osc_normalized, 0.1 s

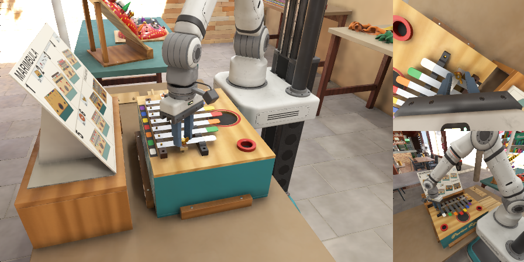R 430 381 195, 0 0 -100, 82 57 0, 32. Base. Camera 593 983 609, -26 -80 -53, -95 31 1

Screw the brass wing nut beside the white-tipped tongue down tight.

[0.000, 0.000, 0.000, 0.000, 0.000, 0.000, 1.00, 0.000, 0.000, 0.000]
